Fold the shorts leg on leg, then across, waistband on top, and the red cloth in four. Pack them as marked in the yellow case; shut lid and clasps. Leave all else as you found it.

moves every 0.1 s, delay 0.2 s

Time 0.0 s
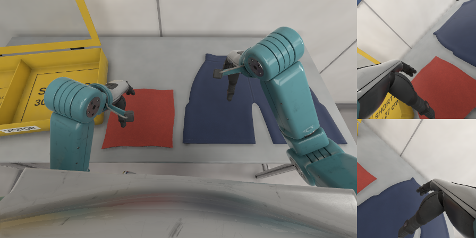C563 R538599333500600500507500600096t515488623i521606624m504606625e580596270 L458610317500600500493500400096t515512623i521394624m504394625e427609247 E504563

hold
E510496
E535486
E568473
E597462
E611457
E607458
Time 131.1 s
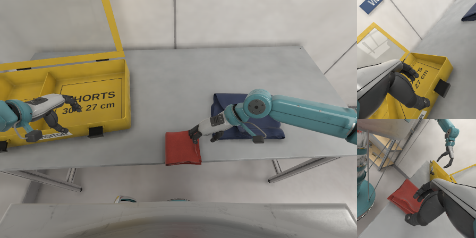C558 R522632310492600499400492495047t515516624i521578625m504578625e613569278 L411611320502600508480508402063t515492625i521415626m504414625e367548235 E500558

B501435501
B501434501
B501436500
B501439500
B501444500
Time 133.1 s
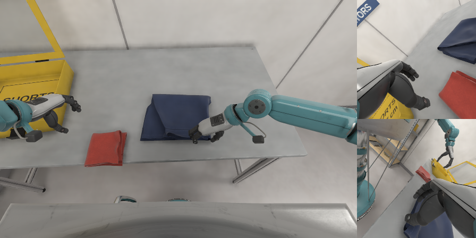C558 R522632311491600499400491496047t515516624i521578625m504578625e609569278 L412611321501600508480508402063t515492625i521415626m504414625e363547237 E500558

R503489514499511499500t500499500m500501500 L514501512e511547507
R504488517499514499500 L522501515498501500500
R505488520500516498500i500501500 L525501518
R504488521500516498500t500499500 L527501519499500500500
R503489520499516498500t500499500i500501500m500501500 L526502519499500500500
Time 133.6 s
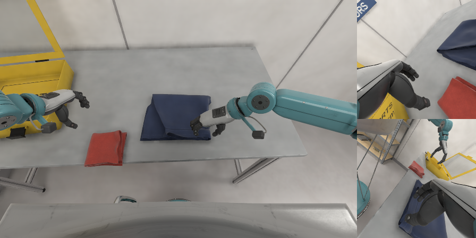C558 R524627317493600500401494516049t515515624i521579625m504579625e611566279 L420611326501600506480506402063t515492625i521415626m504414625e370567244 E500558

R502491521499516498500t500499500 L526503519498500501500
R501492522500516498500t500498500i500501500m500501500 L526503519
R501493522500516498500m500501500 L526503519499500500500
R501495521500517498500i500502500m500501500 L526503519498500500500
R501496521500517499500m500501500 L526503519
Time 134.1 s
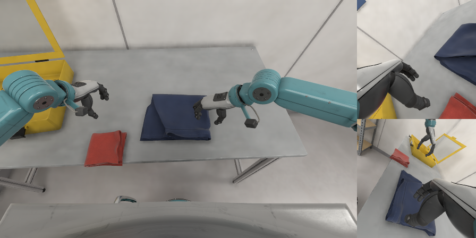C558 R526622329497600500410498544051t515514624i521580625m504580625e609565281 L434613336500600503480503402063t515492625i521415626m504414625e382581259 E500558

R501498522500516498500 L527504520499500500500t500499500
R500499522499516498500 L527505519498500500500t500497500i500501500m500502500
R499500522499516498500 L526505519498500500500t500499500m500501500
R499502522498516499500 L527506520498500500500t500497500i500502500m500502500
R498503523498516499500 L527508520498500501500t500491499i500506499m500504499
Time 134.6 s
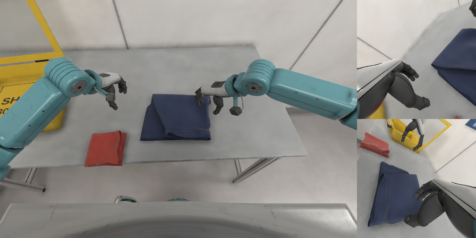C558 R526620341501600499430502571053t515513624i521581625m504581625e604567285 L449615347500600498480498402060t515491625i521415626m504416625e397586273 E500558

R497504523498516498500e481501513 L528510520498500501500t500499500i500501500m500501500
R495505523498516498500 L528511521498500500500t500494500i500504500m500503500
R495506524498516498500 L528512521498500500500t500504500i500498500m500499500
R494508524498516499500 L528513521498500501500t500502500i500499500m500500501
R494509524498516499500 L529513521498500501500m500499500
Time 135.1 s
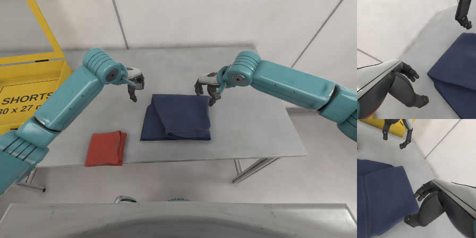C558 R525623352502600494451507587053t515513624i521581625m504581625e593568292 L463620357499600494480494402051t516485625i521419626m504418625e413587284 E500558

R493510524498516498500 L528514520498500500500i500501500m500501500
R493510522499514498500 L526514518498500500500i500501500m500501500
R493510518499512499500 L522512516498500500500t500499500
R495508514499510499500 L517509513499500500500
R497506510500507499500 L512506509
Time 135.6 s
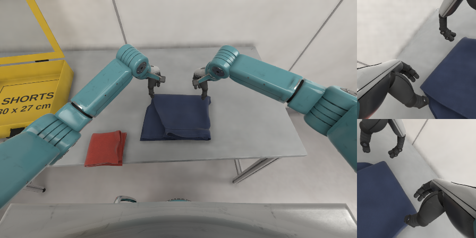C558 R521628364502599489477511597053t515513624i521581625m504581625e579570297 L477627367498599489480489403055t515488625i521419625m504418625e430584292 E500558

L506504504500500500500
R499501501 L502501502
R500500500500500500500
hold
Rt500499500m500501500
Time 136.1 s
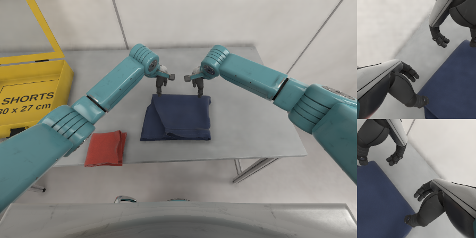C558 R520630368502599488485512598053t515513624i521581625m504581625e575570298 L482630370498599488480488403054t515487625i521419625m504419625e434582294 E500558

R501503501 L500503500
R501508503 L500507501t500501500i500499500m500499500
R501513503 L501513502
R501516503t500499500i500501500m500501500 L501517503
R501520502 L501520502t500501500
R500523502 L501522501
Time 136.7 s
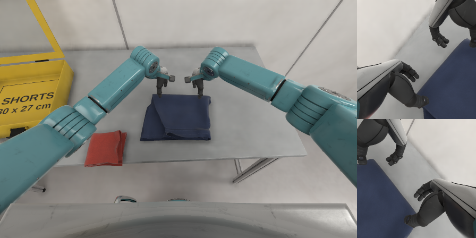C558 R521634369502599488485512598055t515512624i521581625m504582625e573572298 L482634371498599488480488403055t515488625i521418625m504418625e436583294 E500558

R500522501 L500522500
R500519500 L499519500
R500514500 L500514500
R500509500 L501510500
R500505500 L500505500
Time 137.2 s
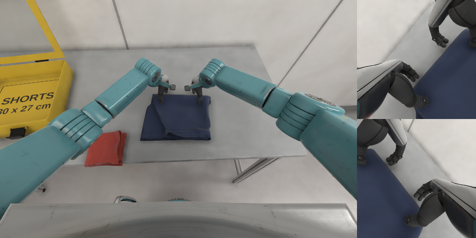C558 R521644370502599488485513598056t515511624i521582625m504582625e568576297 L482644371498599488480488403056t515488625i521418625m504418625e439584293 E500558

hold
hold
hold
R500501500 L500501500
R500502500 L500503500
R500503499 L500504500
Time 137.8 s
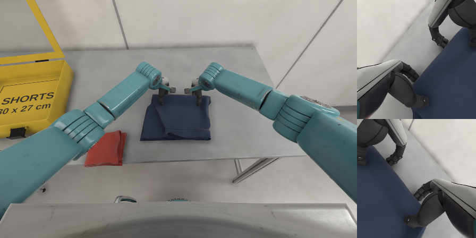C558 R521646370502599488485512598056t515511624i521582625m504582625e568576296 L482646371498599488480488403056t515488625i521418625m504418625e440584293 E500558

R501504499 L500504499
R501504500 L500505499t500501499
R501504500
hold
R500505499 L499505499
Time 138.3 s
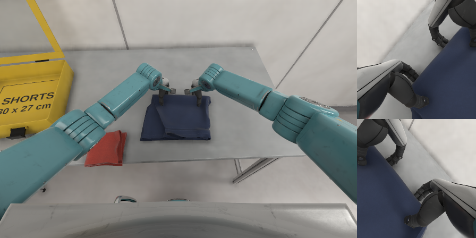C558 R521647370502599488485512598056t515511624i521582625m504582625e567577297 L482647372498599489480489403056t515489624i521418625m504418625e440584293 E500558

hold
Rt501500500i499501501 Lt500500501
R501504499t501501500i500499500 L499505498t500497501i500501500m500501500
R501504497t501508500i500495500m500498500 L499505497t500490500i500506500m500503500
R502504496t501517498i500490499m500495499 L499505496t501482498i500512499m500506499
R502504495t502528495i499482498m500491499 L498505495t502471494i500520497m500510498
R501503496t502528493i499481496m500489498 L498504495t502473494i500518497m500511498
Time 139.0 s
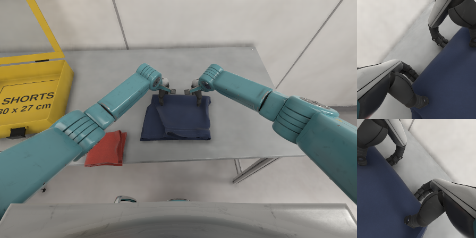C558 R521647369502599489485511598052t515514624i521580625m504581625e568577296 L482647371498599489480489403050t515485624i521420625m504420625e440585292 E500558

R501503497t503530491i500480495m501487498 L499503496t502473492i500517496m500512498
R501504497i500484495m501489498 L499504497i499514496m500510498
R502504496t501511497i500490498 L498504496t501491498i499510498m500507500
R502504496m500495500 L498504496t500497500i500507499
R502504495t500505499i500492499 L497504496t500500501i500505500m500502501
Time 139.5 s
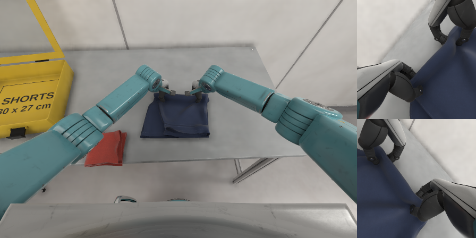C558 R521647368501599488485512598010t517540620i521563623m505566623e570577296 L482647369498599489480488403007t517459620i520438623m504436623e438586291 E500558

R502505495t500510497i499489498m500494500 L497505495t500499500i500506499m500503500
R503505495t500509497 L497505495t499500500i500505499m500502500
R503505495t501518493i499484495m500491498 L497505495t500493498i500509497m500504499
R503505494 L497505495t501487495i499513496m500506498
R503505494t502522490i500482493m500490496 L497505495t502480491i499518493m500508497
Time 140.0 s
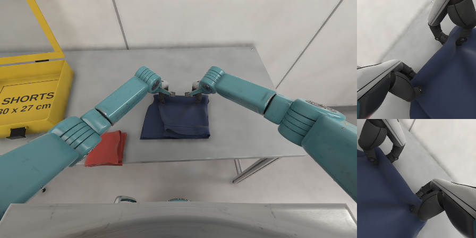C558 R521646366501599489485511598009t517539621i521561624m505564624e572578295 L482647367498599489480489403008t517461621i521438624m504438624e437588290 E500558

R504505495t502524489i499480492m500490496 L497505495t502479490i499519493m500508497
R504505496m500490496 L497505496t502479490m500508497
L497505497t502478490i499519493
R504506497t502524489i500479492m501489496 L496505497m501508498
Lt502477489i499520492m501509497
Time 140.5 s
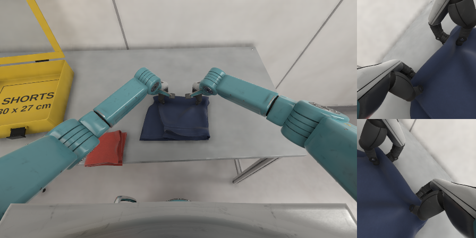C558 R521646364501599489485511598007t517540621i520561624m504562624e573578294 L482647366498599489480489403004t517459621i521440624m504441623e435589289 E500558

R503505498t502525488 L497506498t502476489
Ri497478491m500488495 Li499521492
Rt501526488 Lm500509496
Lt501475488m500510496
hold
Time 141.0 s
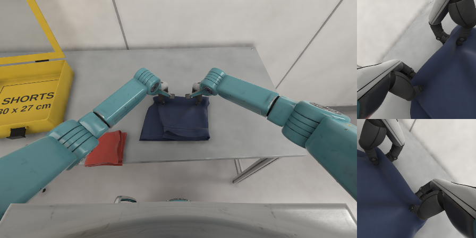C558 R521646364501599489485511598006t517539622i518560624m504561625e573578294 L481647366498599489480489403003t519459622i524441625m505441624e435589289 E500558

Rt503527487
Lt500474487i494520491m500510496
R505504499 L498505498
R505502499 L497502498500500501500i496521491
R505498499500501499500 L496497498
R504492499501501499500i504478491 L496491498501500501500t501474487
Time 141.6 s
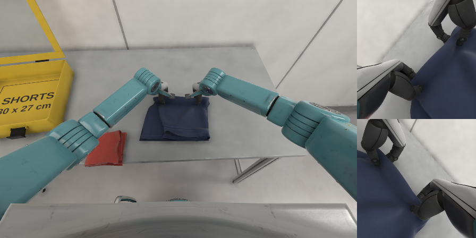C558 R521646364501599488485512598006t516539622i516559624m504560624e574578294 L482646365498599489480489403002t518459622i518441625m503443624e435589288 E500558

R504486498502501499500 L496486498i501522490
R504482497502501499500 L496482497502499501500i500523490m501509496
R504481496502501499500t503528487m500490496 L496480496502499501500t501474487
R504481496502501499500 L497479495502500500500
R502480495502501500500 L498479494502500500500t498472486m501510495
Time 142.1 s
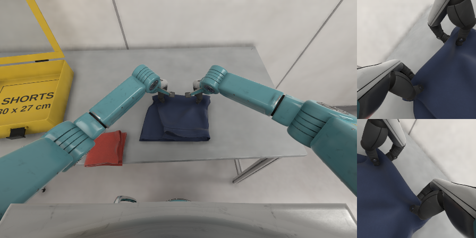C558 R521639362502600491486509599005t516539622i516559625m504559624e578577293 L481639364498600492480491402002t522460622i526442625m504443624e431590287 E500558

R501480494502501500500t504529486i504477491m501489496 L499480493502500500500i491520491
R501479493502500500500m501489495 L499480492502500500500
R502479492502500500500i504477490 L499480491502500500500t498470485
R502479491502501500500t504530485i504477490m501489495 L499480490502500500500i489518492
R501480490502501500500e510492500 L499481489
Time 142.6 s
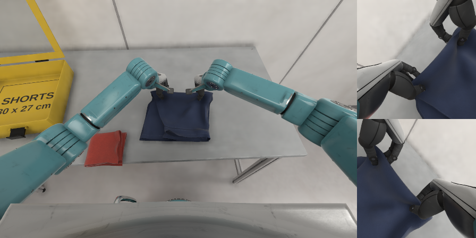C558 R521628358501600495486505599005t516539623i516559625m503558625e583575293 L481628360498600496480496402002t522461623i530444625m504444624e427590286 E500558

R500480490502500500500i501476489 L499482490502500500500i492521490
R501483490m501489495 L498484490i498524489
R502486491501500500500 L498487491501499500500i499525489
R502489493 L499490494
R502493496t502531485 L499494497501500500500
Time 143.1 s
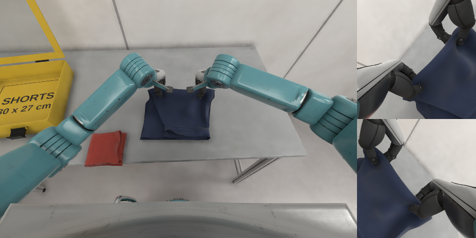C558 R521620354501600498486502599005t518539623i519558625m504558625e588573292 L481620355499600499479499402001t519459623i520440626m504445623e424591284 E500558

R501497499 Lm501509496
Rm501489495 L498500500500500500500
Rt502531484
R501499501501501500500 L499500500t500471485
hold
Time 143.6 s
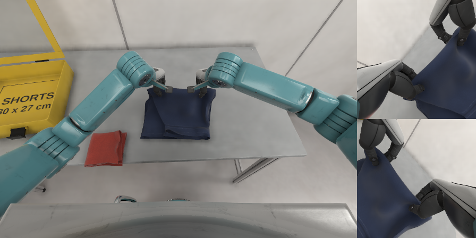C558 R521618352501600499485501599004t518539624i519559625m504558625e588572292 L481618354499600500480500402002t520460623i522441626m505445624e423591284 E500558

R502500500
hold
R501498499 L499498499
R501494498 L499495498
R501489496 L499490496
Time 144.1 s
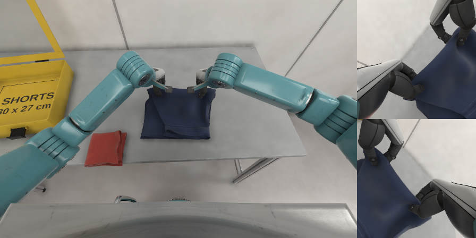C558 R521617352501600500486501599004t518539623i519559625m505558625e588572292 L481617353499600500480500402002t520460623i522441626m505445624e423591284 E500558

R501484493501500500500 L499484494501500499500
R501480492502500500500 L499480492
R500476491502500500500 L499477491502499500500e495495505
R501474491 L500474491502499500500
R501473492501500500500 L500473492501500499500
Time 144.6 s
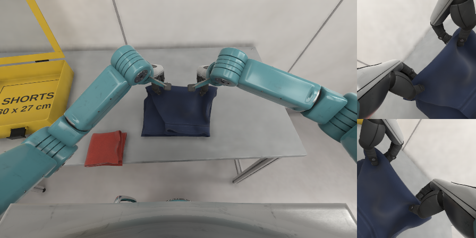C558 R520607348500600502486498599004t518539623i519559625m505558625e590570292 L481607349500600502480502402002t520460623i522441626m505445624e422590285 E500558

R501473493502500501500e504487504 L500473494501500499500
R500474494 L499472495
R500473495501500500500 L499472495501500500500
R500473495501500500500 L500473495501500500500
R500472495501500500500 L500473496502500500500
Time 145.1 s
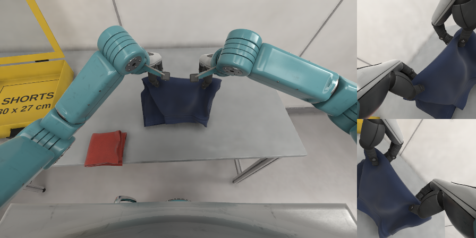C558 R520595345500600504486496599004t518539623i519559625m505558625e592564294 L481595346501600504480504402002t520460623i522441626m505445624e422586289 E500558

R500473495501500500500 L500472496
R500472496502500500500 L500472496501500500500
R500472497 L500472497501500499500
R500473498501500500500 L500474497501500499500
R500476499 L500477498501500500500
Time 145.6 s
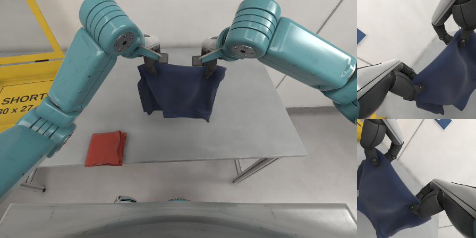C558 R520579342499600507485493599004t518539623i519559625m505558625e591559297 L481579344502600507480507402002t520460623i522441626m505445624e424580294 E500558

R500481499501500500500 L499481499
R500486499 L499485500e498488507
R500491499 L500491500e495490505
hold
hold
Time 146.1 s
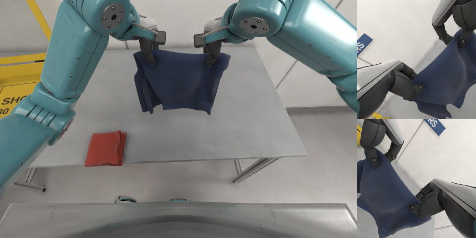C558 R520571342499600508485492599004t518539623i519559625m505558625e590554299 L481571344501600508480508402002t520460623i522441626m505445624e425574298 E500558

hold
hold
hold
hold
hold
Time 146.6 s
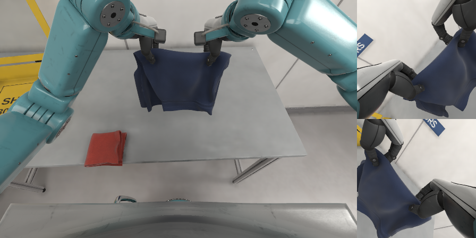C558 R520571342499600508485492599004t518539623i519559625m505558625e590554299 L481571344501600508480508402002t520460623i522441626m505445624e425574298 E500558

hold
hold
hold
hold
hold
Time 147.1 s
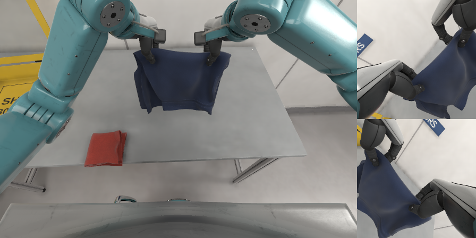C558 R520571342499600508485492599004t518539623i519559625m505558625e590554299 L481571344501600508480508402002t520460623i522441626m505445624e425574298 E500558

hold
hold
hold
hold
hold
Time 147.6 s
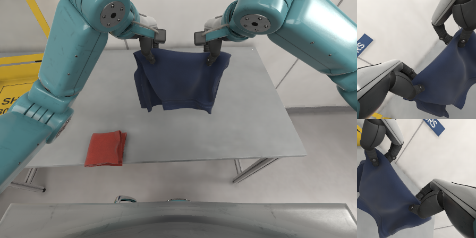C558 R520571342499600508485492599004t518539623i519559625m505558625e590554299 L481571344501600508480508402002t520460623i522441626m505445624e425574298 E500558

hold
hold
hold
hold
B500502500
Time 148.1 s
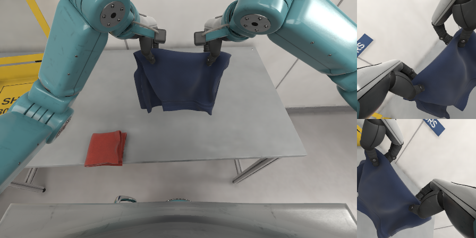C558 R520571342499600508485492599004t518539623i519559625m505558625e590554299 L481571344501600508480508402002t520460623i522441626m505445624e425574298 E500558

B501507501
B503514503
B504521504
B505528505
B506534505
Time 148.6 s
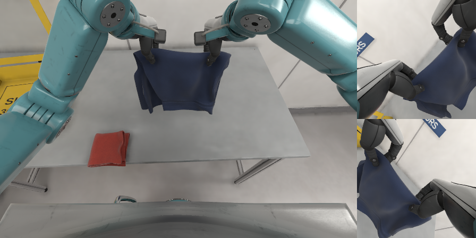C558 R520571342499600508485492599004t518539623i519559625m505558625e592554299 L481571344501600508480508402002t520460623i522441626m505445624e426574298 E500558

B507540506
B508545508
B509550509
B510555509
B511559510
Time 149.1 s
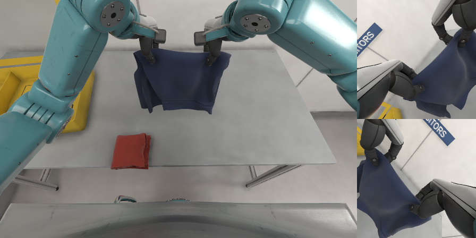C558 R520571342499600508485492599004t518539623i519559625m505558625e590554299 L481571344501600508480508402002t520460623i522441626m505445624e425574298 E500558

B511562511
L499499500 B511565511
B512567511
B512569512
B512570512
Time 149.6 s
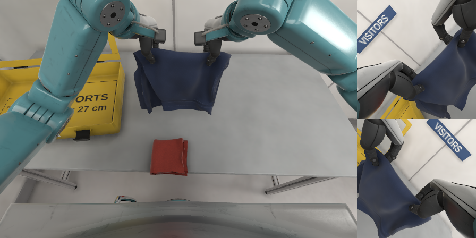C558 R520571342499600508485492599004t518539623i519559625m505558625e590554299 L481571344501600508480508402002t520460623i522441626m505445624e425574298 E500558

B512570512
L499500499501500500500 B512569512
B512567512
L500500500 B512565511
B511563511
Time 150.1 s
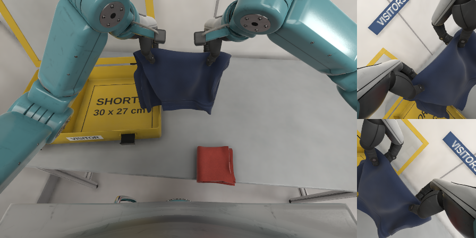C558 R520571342499600508485492599004t518539623i519559625m505557625e594554298 L481571344501600509480509402002t520460623i522441626m505445624e429574297 E500558

B510560510
L500499499 B510556509
B509551509
B508546508
B507540507
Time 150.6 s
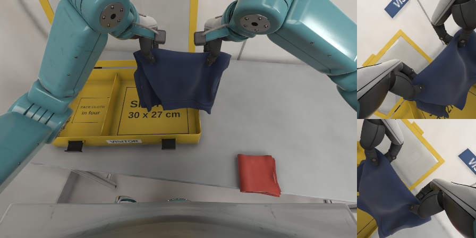C558 R520571342500600508485492599004t518539623i519559625m505557625e590554299 L481571344502600508480509402002t520460623i522441626m505445624e425574298 E500558

B506535506
B505529505
B505522504
B503516503
B502509502
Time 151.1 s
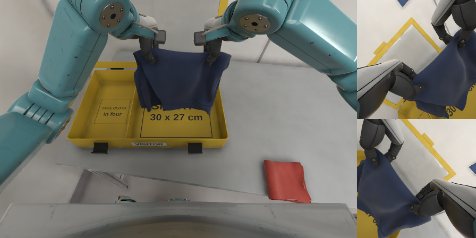C558 R520571342500600508485492599004t518539623i519559625m505557625e591554299 L481571344502600508480509402002t520460623i522441626m505445624e425574298 E500558

hold
hold
hold
hold
hold
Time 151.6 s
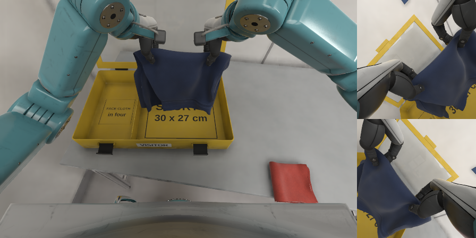C558 R520571342499600508485492599004t519539623i519559625m505557625e590554299 L481571344501600508480509402002t520460623i522441626m505445624e424574298 E500558

R500500500 L500500500
hold
R501501498 L501501498
R501502496 L501502495e496498500
R503504493499500500500 L502504492499500500500e493496500
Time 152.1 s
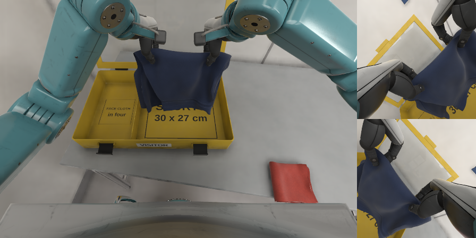C558 R520572342499600508485492599004t519539623i519559625m505557625e590554299 L481572343501600508480509402002t520460623i522441626m505445624e425574298 E500558

R504507490 L504507490e491495501
R505510488498500500500 L505510488498500500500e491496500
R505512487 L505512486e491496500
R504513488498499500500m500489495 L504512488498500500500e490496499
R504515490497499500500 L503514490497500500500e490496499
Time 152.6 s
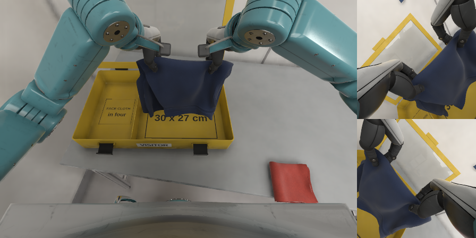C558 R522576336499600506485494599004t519539623i519559625m505557625e593557297 L483576338501600506480507402002t520460623i522441626m505445624e420573298 E500558

R502515493497500500500 L501515493497500500500e490495499
R501517496497500499500 L500517496497500501500e492499498
R500518498496500499500 L500518498496499501500e496503497
R500519498496500499500 L500519498495499500500
R500519499496500499500 L500519499496500500500
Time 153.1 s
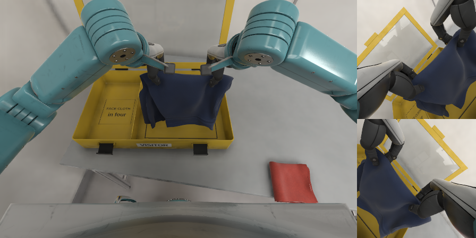C558 R523586333500600500485500599004t519539623i518558625m504557625e595561294 L484586334500600500481500402002t520460623i522441626m505445624e416572297 E500558

R500519500496500499500 L500519500496500501500
R500518502496500500500 L499518502496500501500
R501516505497500500500 L500516505497500500500
R501515510497500500500 L500515510498500500500
R501514514 L500514514498500501500
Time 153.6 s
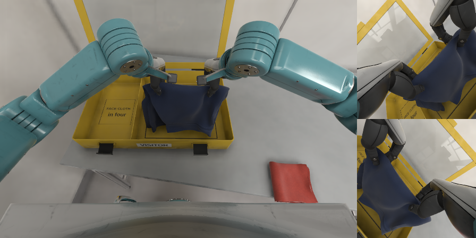C558 R523595334501600493484507599004t519539624i519558625m504557625e595565293 L484595336499600493481493402002t520460623i522441626m505445624e416576295 E500558

R500514516498500499500 L500514516497500501500
R500513516498500499500 L500513516
R500512516498500500500i501476489 L500513516498500500500
R501512515498500500500 L499512515498500500500
R501512515498500500500 L500511516498500500500
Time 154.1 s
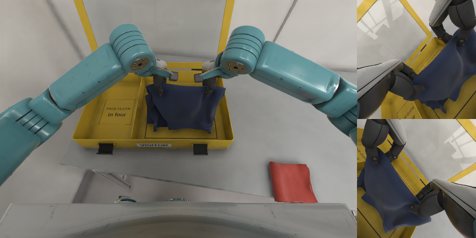C558 R524603342502599489484511598004t519539624i520558625m504557625e592567293 L484603344498599488481488403002t520460623i522441626m505445624e418576295 E500558

R500511516498501500500i499476489 L500510516
R500510516498500500500 L500510515499500500500t500470485
R500508514t500532484 L500508514499500500500
R500506511499500500500 L500506512499500500500
R500504508 L500504509499500500500m500510496
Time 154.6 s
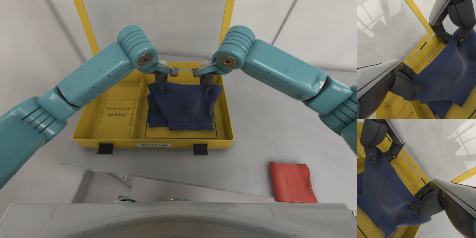C558 R524608349502599485484515598004t520538624i522557625m504557625e589568295 L484608351497599486480485403002t520460623i522441626m505445624e421576296 E500558

R500502505m500489494 L500502505
hold
L500500500
Li497525489m501510495
hold
hold
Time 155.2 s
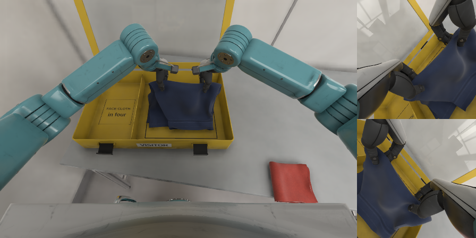C558 R524609352502599485485515598004t520538624i522557625m503556625e587568295 L484609353497599485480485403002t520460623i522442626m505445625e422576297 E500558

Lt500469484
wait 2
R501499498 L500498498
R501497495499500500500 L500497495499500501500
R500496492 L500495492
R500494490498500499500 L500494490499500500500
R501494488 L500493488498499500500
